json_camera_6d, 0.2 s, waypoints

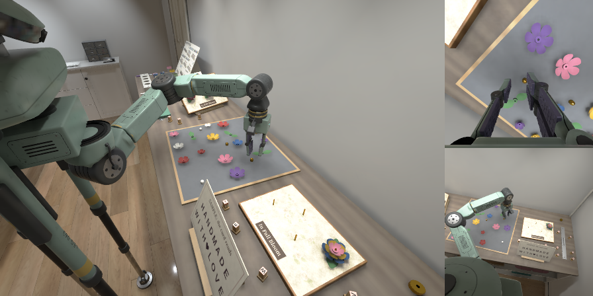R 126 8 783, 4 81 58, -92 -21 35, 30. Base. Camera 1406, -4 -81 -58
{"arm": {"position": [0.126, 0.008, 0.783], "rotation": [-0.401, 0.545, -0.736, -0.915, -0.205, 0.347], "gripper": 0.030}, "base": [0.000, 0.000, 0.000]}

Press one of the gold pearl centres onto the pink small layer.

{"arm": {"position": [0.119, 0.010, 0.808], "rotation": [-0.401, 0.545, -0.736, -0.916, -0.210, 0.343], "gripper": 0.030}, "base": [0.000, 0.000, 0.000]}
